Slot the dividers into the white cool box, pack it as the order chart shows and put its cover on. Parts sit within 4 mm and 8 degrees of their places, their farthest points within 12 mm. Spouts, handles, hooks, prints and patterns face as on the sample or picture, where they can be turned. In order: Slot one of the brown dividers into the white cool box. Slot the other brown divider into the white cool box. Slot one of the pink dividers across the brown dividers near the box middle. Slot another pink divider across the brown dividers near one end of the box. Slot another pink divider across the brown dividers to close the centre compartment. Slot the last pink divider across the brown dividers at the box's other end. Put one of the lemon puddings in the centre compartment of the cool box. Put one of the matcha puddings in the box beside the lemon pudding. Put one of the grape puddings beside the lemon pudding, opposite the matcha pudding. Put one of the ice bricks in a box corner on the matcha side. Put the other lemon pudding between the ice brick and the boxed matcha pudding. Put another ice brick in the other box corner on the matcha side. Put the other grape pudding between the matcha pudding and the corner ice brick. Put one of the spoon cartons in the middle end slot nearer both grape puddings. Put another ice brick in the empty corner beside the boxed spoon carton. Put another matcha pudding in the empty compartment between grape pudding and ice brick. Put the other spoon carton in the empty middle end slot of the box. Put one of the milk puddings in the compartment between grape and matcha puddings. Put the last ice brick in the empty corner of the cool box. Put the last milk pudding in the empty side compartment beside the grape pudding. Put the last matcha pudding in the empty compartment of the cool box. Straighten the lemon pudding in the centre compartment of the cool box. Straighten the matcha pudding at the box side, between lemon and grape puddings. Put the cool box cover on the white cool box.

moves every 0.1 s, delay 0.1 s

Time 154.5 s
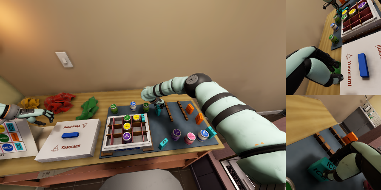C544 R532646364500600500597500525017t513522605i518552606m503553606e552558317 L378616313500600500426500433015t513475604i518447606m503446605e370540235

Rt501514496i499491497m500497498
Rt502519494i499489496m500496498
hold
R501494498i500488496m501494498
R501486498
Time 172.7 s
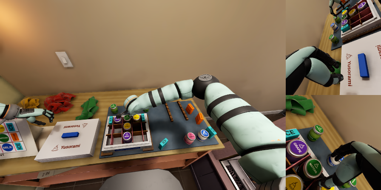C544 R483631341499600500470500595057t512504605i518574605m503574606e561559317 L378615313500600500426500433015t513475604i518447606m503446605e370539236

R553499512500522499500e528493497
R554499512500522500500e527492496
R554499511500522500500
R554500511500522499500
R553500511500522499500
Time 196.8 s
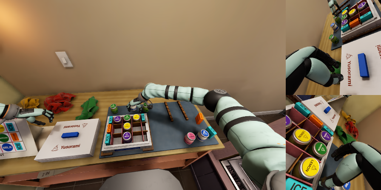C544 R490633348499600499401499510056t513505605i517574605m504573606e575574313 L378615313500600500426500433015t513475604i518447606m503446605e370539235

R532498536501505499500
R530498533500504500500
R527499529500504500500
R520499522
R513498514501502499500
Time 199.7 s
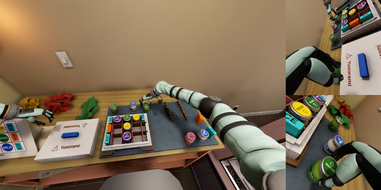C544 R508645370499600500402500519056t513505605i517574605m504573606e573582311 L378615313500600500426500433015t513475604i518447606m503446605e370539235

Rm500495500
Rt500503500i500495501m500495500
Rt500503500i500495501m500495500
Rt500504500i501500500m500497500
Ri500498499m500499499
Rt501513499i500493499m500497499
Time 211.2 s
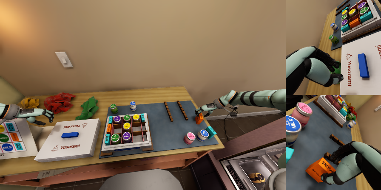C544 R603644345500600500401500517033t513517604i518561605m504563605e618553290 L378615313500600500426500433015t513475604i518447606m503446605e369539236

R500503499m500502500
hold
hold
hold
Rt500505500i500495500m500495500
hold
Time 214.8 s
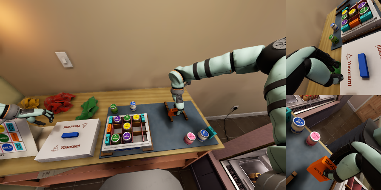C544 R547615334497598520518520404016t513524604i518553605m504553605e588527307 L378616313500600500426500433015t513475604i518447606m503446605e369539236

R468499493499467499500
R468499493498467499500
R468499493497467498500
R468499493497467498500
R468499494498467497500
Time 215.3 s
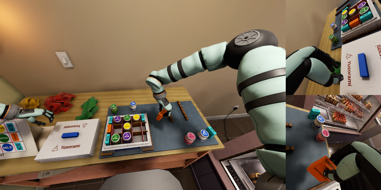C544 R529616330490599511573515434016t513524604i518553605m504553605e567525311 L378616313500600500426500433015t513475604i518447606m503446605e370539236

R468499494498467496500
R467500493498467495500
R467500493499467495500
R469506494500470495500
R474516494500474494500
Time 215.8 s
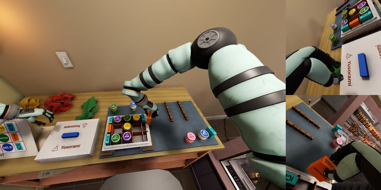C544 R510617327495600501599505490016t513524604i518553605m504553605e543524310 L378616313500600500426500433015t513475604i518447606m503446605e370539236

R482521496500482496500
R493520498500492499500
R501514499
hold
R502499499501500500500
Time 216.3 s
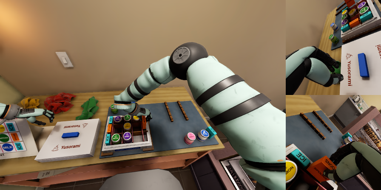C544 R504626325500600500599500512016t513524604i518553605m504553605e531531308 L379616313500600500426500433015t513475604i518447606m503446605e370539236

L501498498
hold
hold
R501499499
R502499499
hold
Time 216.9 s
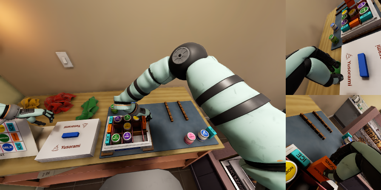C544 R504626325501600501599499512016t513524604i518553605m504553605e531531308 L379616313500600500426500433015t513475604i518447606m503446605e370539236

hold
hold
R501499499498500500500
R501500499497500500500
R502502500
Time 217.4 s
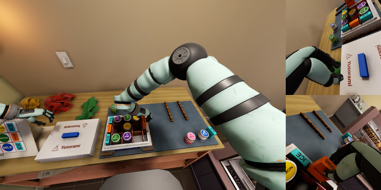C544 R504626325501600499599499512016t513524604i518553605m504553605e531532308 L379616313500600500426500433015t513475604i518447606m503446605e370539236

R502504499
R501507499e501510503
R501509499e502515505
R501512499
R501515499
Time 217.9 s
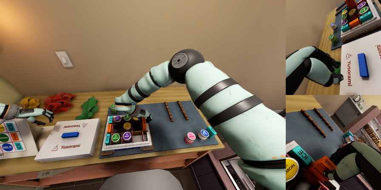C544 R504630325501600498599499512016t513524604i518553605m504553605e532536309 L379615313500600500426500433015t513475604i518447606m503446605e370539235

R501517499
R501516499
R502513499
R502510498
R501507499
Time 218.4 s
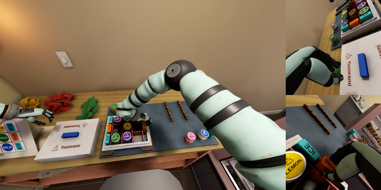C544 R504639325501600498599499512016t513524604i518553605m504553605e530543310 L379615313500600500426500433015t513475604i518447606m503446605e370539235

R501505499
R501503499
hold
hold
Rt501506499i499496499m500497499 L508494503500498500500t500503500i500497499m500498500
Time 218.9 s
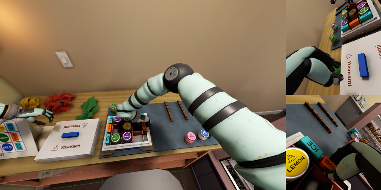C544 R504642325501600498599499512016t513524604i518553605m504553605e530546310 L379615313500600500426500433015t513475604i518447606m503446605e370539235

Rt500502500i500499500m500499500 L517491508500495500500t500509500i500492499m500492500
R502498499t500499500i500501500m500501500 L528493514500492500500t500514500i500486499m501487500
Rt500499500i500501500m500502500 L538496519501490500500t500517500i500483500m501483500
R501498499t500498500i500502500m500502500 L543498522501488500500t500514500i500486500m500487500
R501496499t500498500i500503500m500503500 L546498524500487500500
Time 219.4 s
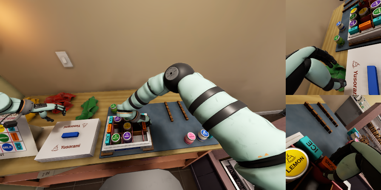C544 R504642325501600498599499512019t513522604i518554605m504555605e530545311 L392613321500600500435500424045t513489604i518431605m504431605e370538238

R501489499t500495500i500506500m500506500 L547497524500487500500i500497500
R502481499500501500500t500496500 L547497524501487500500
R505469500500504502500i500504500m500504500 L546497524501486499500e516489538
R510460500500510503500 L546498523500486500500
R519459501501519504500t500499500 L547498523500487500500
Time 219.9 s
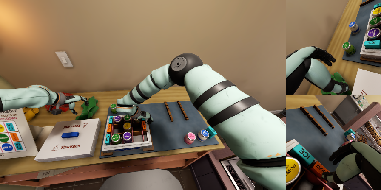C544 R505631325499600499600501507030t513518604i518560605m504561605e533539310 L417613335500600500457500410057t513496604i518426605m503427605e376534255

R526464502501527505500 L546498524501487500500
R529473503501531506500 L546498524501486500500
R529482502501533505500 L546498524501486500500
R529488502501533504500 L545498524501486500500
R529492502502532504500 L545498524500486500500
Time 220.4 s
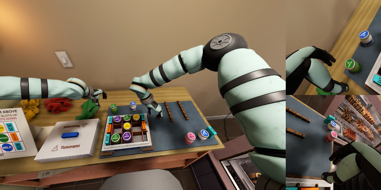C544 R520616327489599506586512450031t513518604i518561605m504561605e558527312 L444613350500600500483500402057t513496604i518426605m503427605e392535281

R529495502503532503500 L546498524500486499500e543503535
R529496502502532502500 L546498523501487499500e547503532
R528497501502532501500 L545500523501487500500
R528499501502532501500 L544505523500487500500
R527498502502532501500 L542512522501487500500
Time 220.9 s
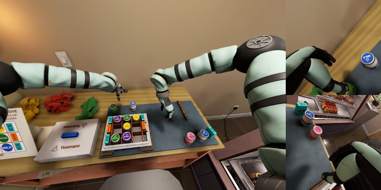C544 R534614329491598516545518413031t513518604i518561605m504561605e575528311 L466614363500600499505499400057t513496604i518426605m503427605e412536295

R527499502501532500500 L537522519501488500500
R527499503501532500500 L527530514500491500500
R526498502501532500500 L516533509501495500500
R525498502500532499500 L507528504501497499500
R525498502499532499500 L500519500
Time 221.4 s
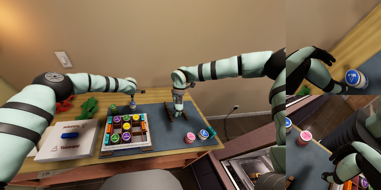C544 R549614331502598520486520403031t513518604i518561605m504561605e593531304 L482628371500600500521500402057t513496604i518426605m503427605e435550303

R525498503499532500500 L497510499
R526499503499531501500
R527499503499531501500
R527499503498532501500
R526499504498532502500
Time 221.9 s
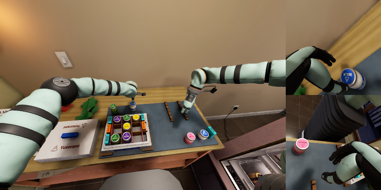C544 R566615334512599512428517433031t513518604i518561605m504561605e611534293 L482632372501600500522500402057t513496604i518426605m503427605e437554303

R526499504498532503500e517502482
R526498503499532503500
R527498503499532503500
R527499502499531504500
R527499503500531505500
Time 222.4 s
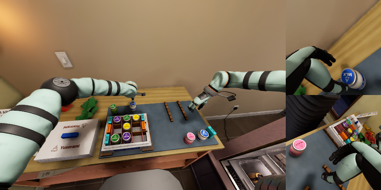C544 R580615336510599502402511482031t513518604i518561605m504561605e619535283 L482633372501600500522500402057t513496604i518426605m503427605e437554303

R525499503500529505500
R522499502501526505500
R516499501501519504500
R510499500501512503500
R504498499501506502500
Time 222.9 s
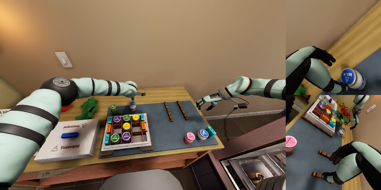C544 R591616338501600499404501528031t513518604i518561605m504561605e626536272 L482633372501600500522500402057t513496604i518426605m503427605e436554304

hold
hold
R499499499
hold
hold
R498498498 L498498498
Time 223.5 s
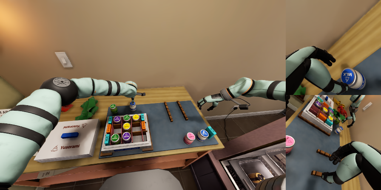C544 R592616338500600500405500531031t513518604i518561605m504561605e626537270 L482633372501600500522500402057t513496604i518426605m503427605e437555304

R497497498 L497498498
hold
L499499498
hold
hold
L500504499
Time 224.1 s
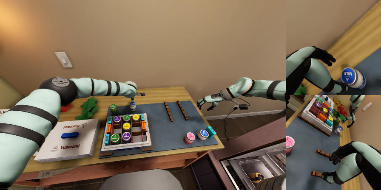C544 R592615338500600500405500531031t513518604i518561605m504561605e627536270 L481633372501600500522500402057t513496604i518426605m503427605e436554304

L500510499500501501500e507507500
L500515500e510511500
L500518500
L500517500
L499514499
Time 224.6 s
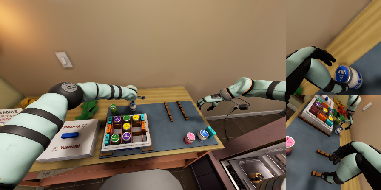C544 R592616338500600500405500531031t513518604i518561605m504561605e626537270 L481641372500600500521500402057t513496604i518426605m503427605e439559304

L499510499
L499507498
L499502498
hold
hold
